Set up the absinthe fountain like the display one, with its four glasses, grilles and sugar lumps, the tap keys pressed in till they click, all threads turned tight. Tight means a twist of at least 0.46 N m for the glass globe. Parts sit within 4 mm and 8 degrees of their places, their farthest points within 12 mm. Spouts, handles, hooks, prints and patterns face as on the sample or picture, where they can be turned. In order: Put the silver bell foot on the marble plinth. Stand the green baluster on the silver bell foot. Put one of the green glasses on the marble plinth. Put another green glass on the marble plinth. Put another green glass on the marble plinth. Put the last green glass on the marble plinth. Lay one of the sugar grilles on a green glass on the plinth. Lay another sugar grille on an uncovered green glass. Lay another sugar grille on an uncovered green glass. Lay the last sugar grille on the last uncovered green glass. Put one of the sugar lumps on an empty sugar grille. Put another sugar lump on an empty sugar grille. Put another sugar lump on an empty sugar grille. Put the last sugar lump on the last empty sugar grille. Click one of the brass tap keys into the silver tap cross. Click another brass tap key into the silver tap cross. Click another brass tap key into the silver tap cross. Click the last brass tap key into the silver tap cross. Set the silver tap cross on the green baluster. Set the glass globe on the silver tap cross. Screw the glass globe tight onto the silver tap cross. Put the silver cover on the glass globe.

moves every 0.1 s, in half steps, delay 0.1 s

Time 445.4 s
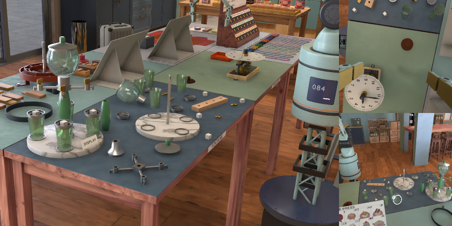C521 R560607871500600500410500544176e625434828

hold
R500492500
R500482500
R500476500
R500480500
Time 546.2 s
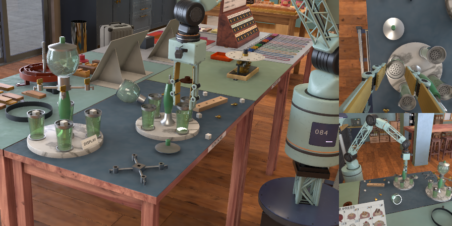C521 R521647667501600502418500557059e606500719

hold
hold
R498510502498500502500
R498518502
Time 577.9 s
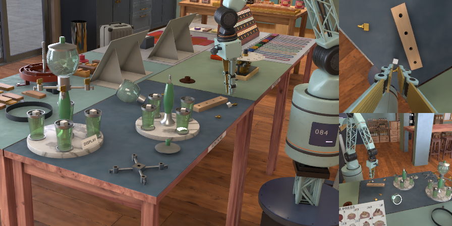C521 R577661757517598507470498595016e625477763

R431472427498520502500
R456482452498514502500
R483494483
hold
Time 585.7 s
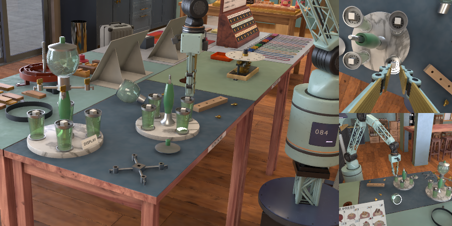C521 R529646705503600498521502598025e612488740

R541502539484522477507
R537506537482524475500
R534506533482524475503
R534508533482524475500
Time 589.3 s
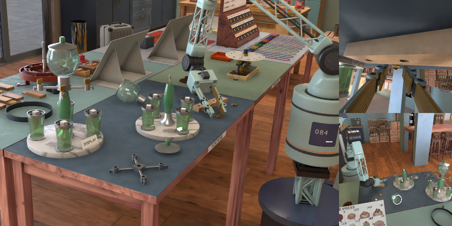C521 R561678727530540414594500533045e565530795

hold
R500500500502500500475
hold
hold
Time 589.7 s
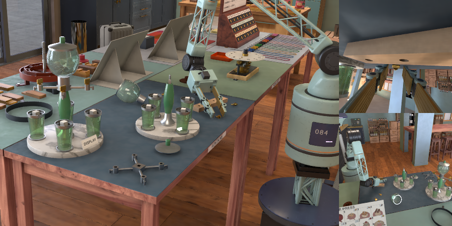C521 R561678727530541414594500533044e565529795

hold
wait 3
R500500500500500500495
hold
hold
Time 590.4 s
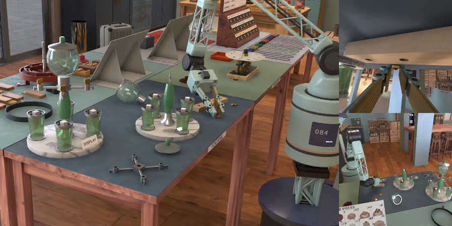C521 R561678727530541414594500533023e565529795

hold
hold
hold
R500486500
R500472494500500502500
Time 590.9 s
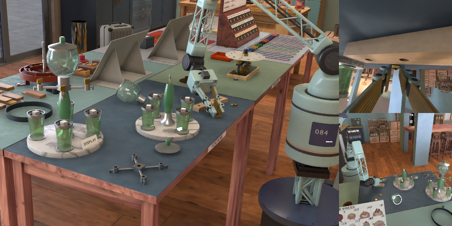C521 R561678727530541414594500533023e565529795

R504460474501494508500
R506460452501488514500
R505462434500482520500
R504468428500480526500
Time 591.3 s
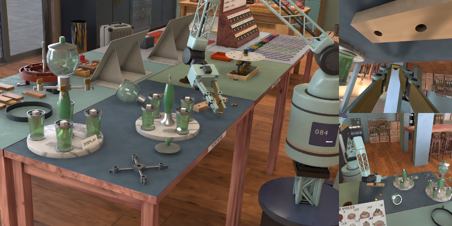C521 R562670720532545416592506538023e571521789

R501474432500480530500
R499480440500482532500
R496482446499482534500
R494484445499482534500
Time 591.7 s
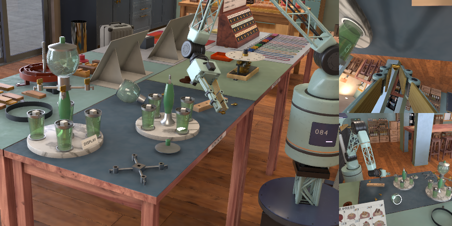C521 R562665706534553422582525552023e578512774

R492484445500484532500
R492486445498484532500
R490486447498482532500
R488486447498482532500
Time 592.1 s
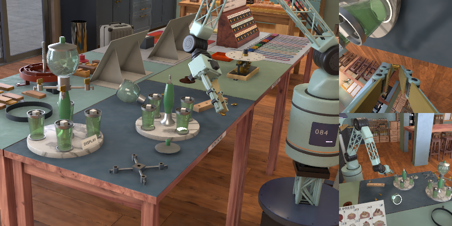C521 R560662693531561427563545563023e586504761

R486486447500482532500
R484490445499482534500
R482490444497482534500
R482490446498482532500
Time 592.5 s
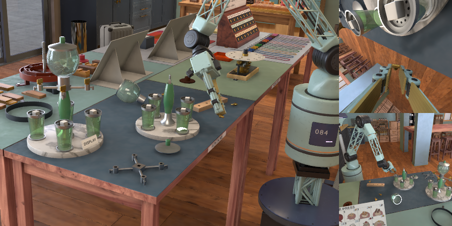C521 R557660683527566430543556570023e591501755

R478490446498482532500
R476492444498482532500
R474492446498482532500
R472492446497482534500
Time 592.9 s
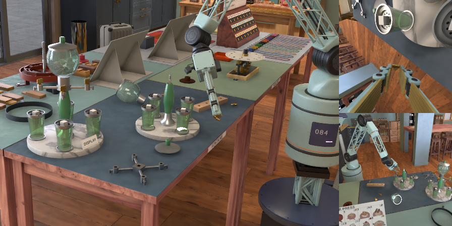C521 R553658671522571433519564574023e596499747

R468494445497482534500
R468494445499482534500
R464496447500482532500
R462496447499482534500
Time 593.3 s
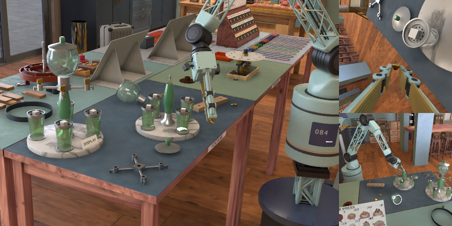C521 R546656659514575435492566575023e599498739

R458498447499482534500
R456498446499482534500
R452500448499484534500
R450502450499484534500
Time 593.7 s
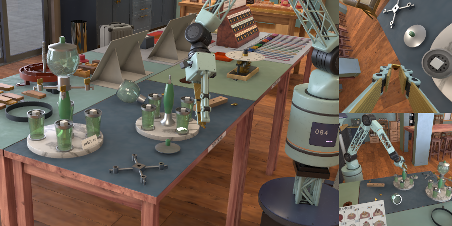C521 R537656648506578437466560572023e601499733

R446502452501484534500
R444504452501484534500
R441506453501484534500
R437506455503484536500
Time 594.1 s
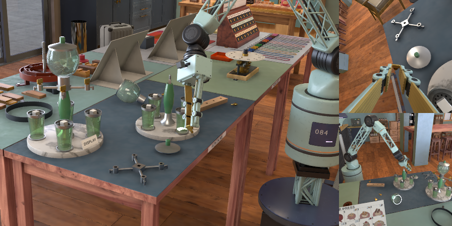C521 R526657637496579439444549566023e600502726

R435510457505484537500
R433512459505486535500
R429512462505486535500
R427512464507486535500
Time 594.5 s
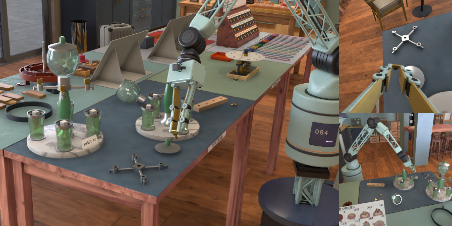C521 R511659628484579441424528558023e596508718

R419516464507486537500
R412520465507488535500
R406526467506492531500
R408528471502496524500
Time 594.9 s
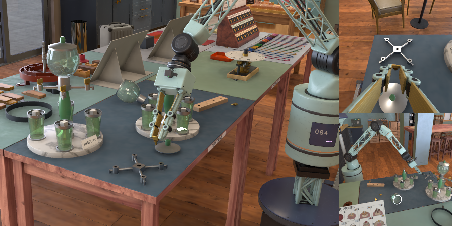C521 R496663621474579444415509551023e593514713

R421526478499500516500
R443524486497502510500
R468514494
R486508499
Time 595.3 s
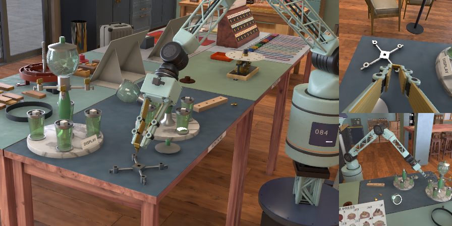C521 R482668617468576444413500550023e585525709

R496502502
hold
R500502500
hold
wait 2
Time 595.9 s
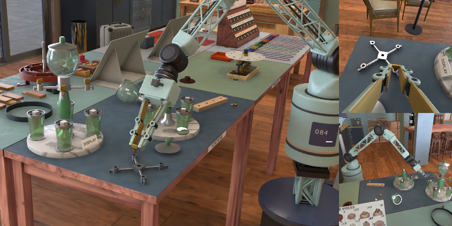C521 R481669617467576444414500551023e584526709

R500508500
R500516500498500500500
R500520500
R500516500
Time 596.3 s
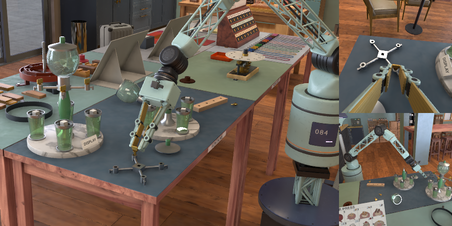C521 R481671616467575443414500551023e584527708

R500514502
R500516500
R500514500
R502516500
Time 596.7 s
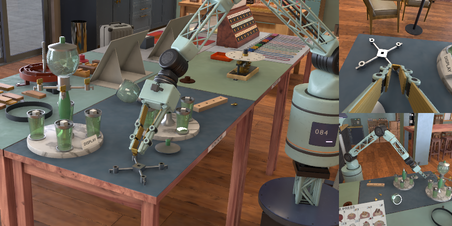C521 R481673617467575443414500551023e583528708

R500514500
hold
hold
R502510500
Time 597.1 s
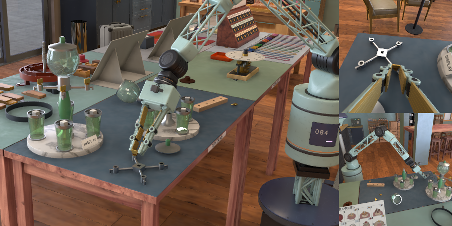C521 R481674616466575443414500551023e582529708

hold
hold
R502506500
R500502500502500498510
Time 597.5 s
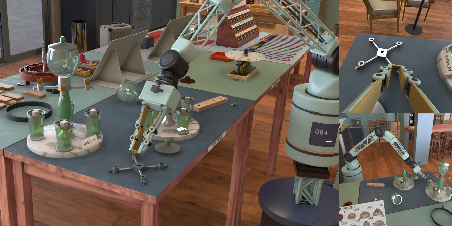C521 R481674617466575442414500551023e582529708

R500502500502500498509
hold
hold
hold
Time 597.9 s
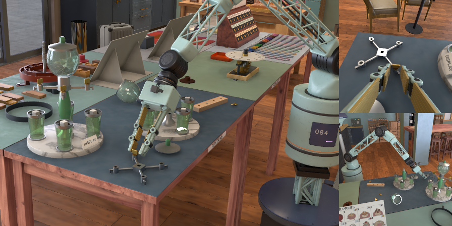C521 R481675617467575443414500551032e582529708

hold
R504486506
R509470513
R516454521
R524450526498502498500
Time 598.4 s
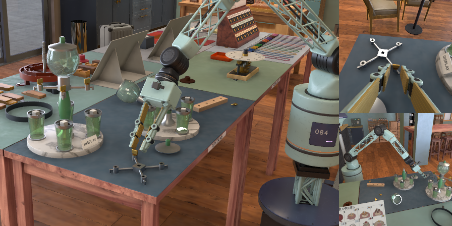C521 R482670618467575443414500551032e584527709

R543442535498504494500
R561436545497506490503
R574440552497508484503
R580450556496508476500
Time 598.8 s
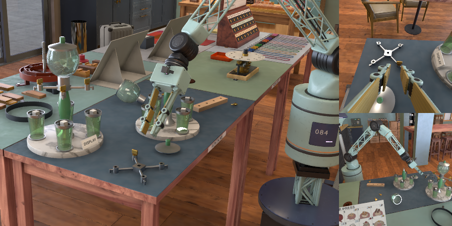C521 R492658626467575442416505554035e592514715

R586458559496510472500
R586462561496512470500
R587468563496514468500
R585472567497514466503
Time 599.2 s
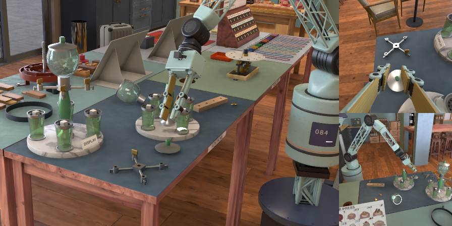C521 R511648641476578442426524563035e605497728

R585476569499514466500
R585480573501514466500
R582484575503516464500
R580488578503516464500
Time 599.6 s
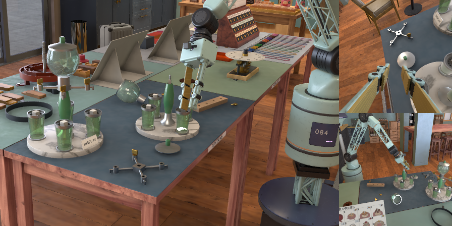C521 R529643656486581443442540571038e614488738

R576490582503518464500
R574492582505518464503
R572494582507518464500
R568496583507520464505
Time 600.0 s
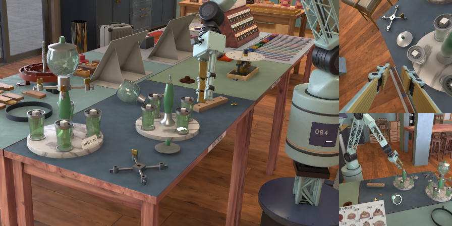C521 R543641671495583444460550577038e619483745

R564500585509522465500
R558502585509520467500
R554504582511520467500
R552506584511522467500
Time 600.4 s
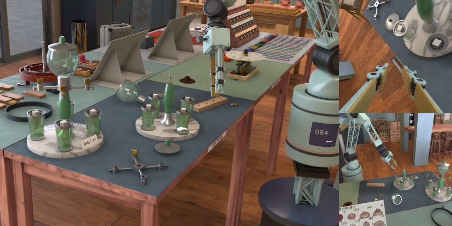C521 R556640688505585447485553583043e624479753

R548506582510522469500
R544508584510522469503
R540510581512522469500
R538512583512524469500
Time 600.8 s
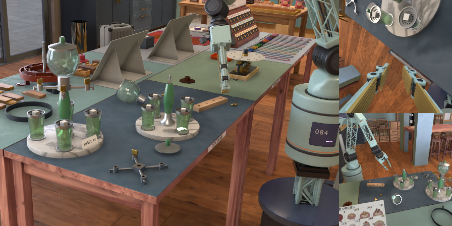C521 R566642708515585450515548586046e626477763

R536514581512524469500
R532514581512524469500
R528516578512522471500
R528518578514522471500
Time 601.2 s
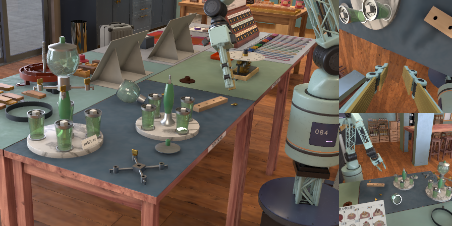C521 R573644722522584451537539584046e625477768

R524520578514522469500
R524522578512524469500
R522526584512524471500
R521530588512524473500
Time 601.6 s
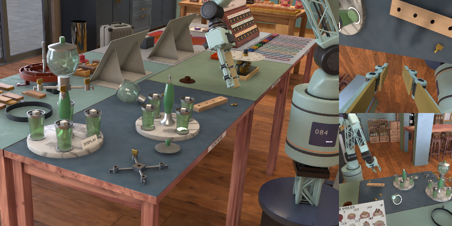C521 R578648739530582452558524578046e620480776

R519536594510524473500
R517544598506524474500
R513556597504524478500
R511562587502520480500
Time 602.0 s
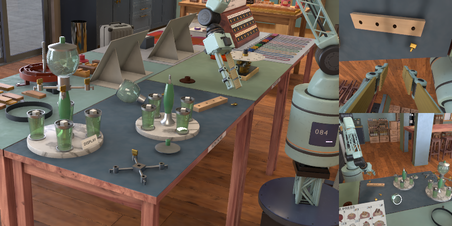C521 R582655758535578448575510566046e611486789

R509564561501514482500
R507558535501508486500
R505540514503502492500
R502522506504498496500
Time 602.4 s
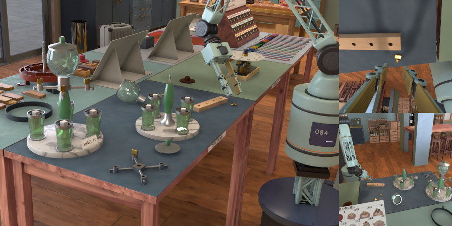C521 R584667769538572443582502557046e598497804

hold
R500502498
hold
hold
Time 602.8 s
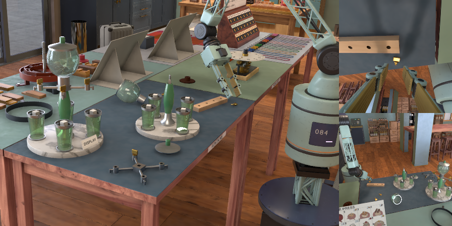C521 R584669769540573444581500558046e595499804

R502514498
R504526494500502500500
R504532494
R506528494
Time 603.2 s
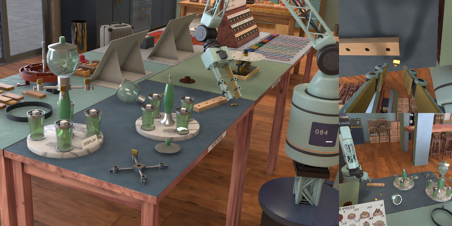C521 R584673768539573444582500558046e594501804

R504524496
R504518496
R500510498
R500504498
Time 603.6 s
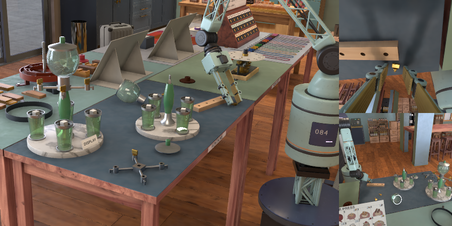C521 R585677768540573444582500558046e590504804

hold
hold
R500500500502500500490
R500500500500500500490
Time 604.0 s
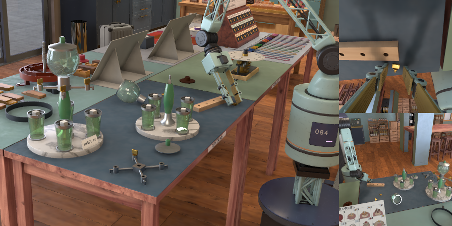C521 R585677767539573444582500558046e590504804

R500500500500500500474
hold
hold
hold
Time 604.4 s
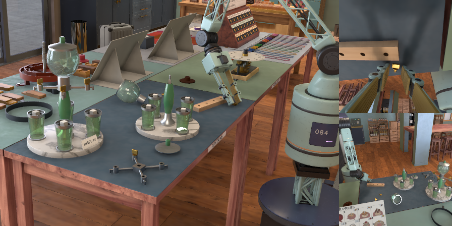C521 R585677767539573444582500558030e590504804

hold
hold
R500500500500500500495
hold
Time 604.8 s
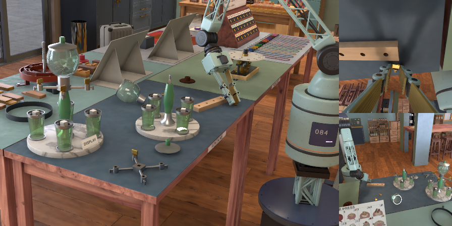C521 R585677767539573444582500558023e590504804

hold
R498486500
R496470496500498502500
R488460479501494508500
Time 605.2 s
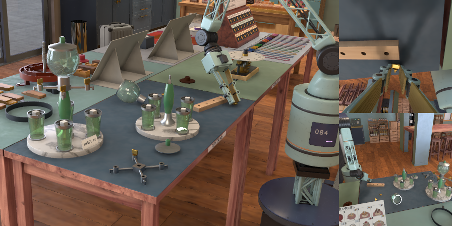C521 R585675767539573444582500558023e590503804

R473456458503488512500
R461450437505482516500
R452448424503478518500
R448452416500478520500
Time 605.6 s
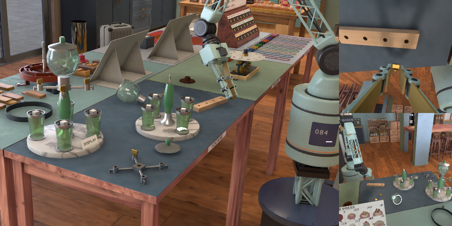C521 R579666757537579451575505566023e598495793

R444456415501478518500
R446460418507476519500
R450466422511474519500
R456470426515474517500
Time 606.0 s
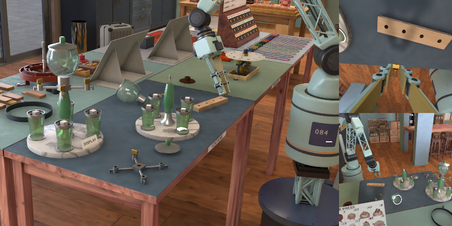C521 R567656740535586463560510580023e606488775

R457476434519474517500
R461480439521476518500
R462480441521478520500
R462482441523478520500
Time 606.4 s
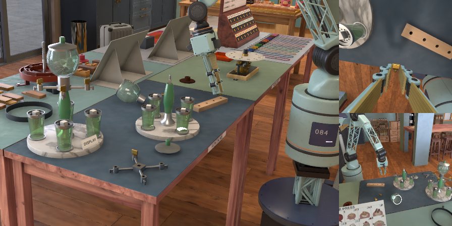C521 R557651725529595485541502591023e613485755

R460482441522478522500
R459484437522480522500
R459484437522482524500
R457486432522482526500
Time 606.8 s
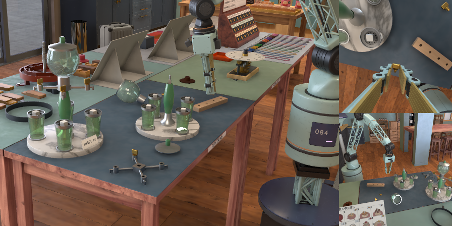C521 R549647712515599505527491596023e617485741

R455486430522482528500
R453486428520482530500
R452486424518482531500
R452488422515482533500
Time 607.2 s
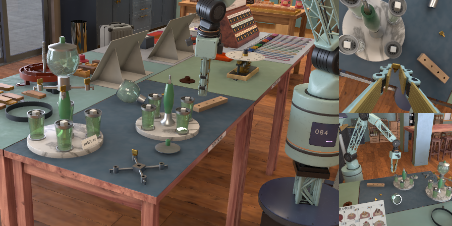C521 R540644698497598520518481596023e620486731

R450490420513484535500
R448492418511484537500
R444494415509484537500
R444496413509484537500
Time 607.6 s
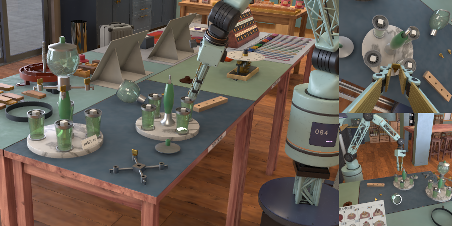C521 R528641679469591528512474596023e624491714

R443500409505482537500
R441500405503482538500
R439502407499482538500
R439506407497482536500
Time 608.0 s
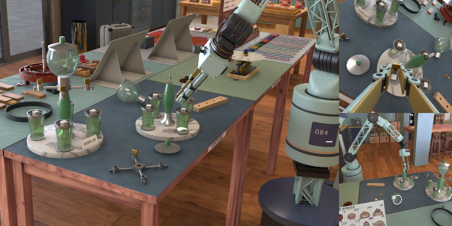C521 R516641659445579527508473596023e625497701

R441508407493480534500
R441510407492480531500
R441514407490480529500
R439520407488480527500
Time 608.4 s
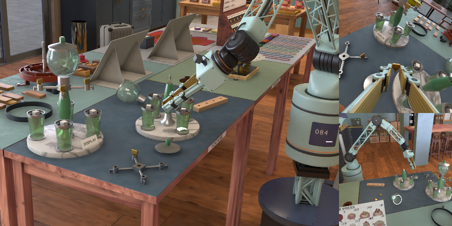C521 R504643639428567516501478598023e622506690

R439522409486478527500
R441526409484478525500
R441530411482478521500
R441534411483478517500
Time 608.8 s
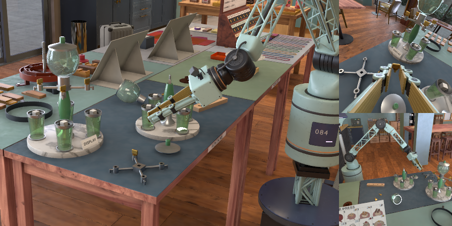C521 R493647621418557502493485599023e618514684

R443538413483476517500
R442546415483478515500
R444552421483482511500
R443562427487486509500
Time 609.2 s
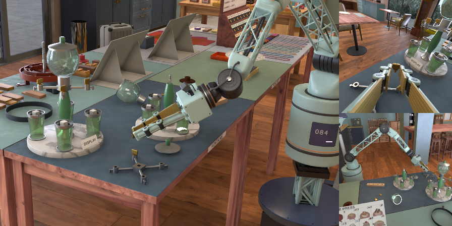C521 R480656600414548484480496598023e608531675

R447566438489488507500
R455566454
R470554476
R483536493
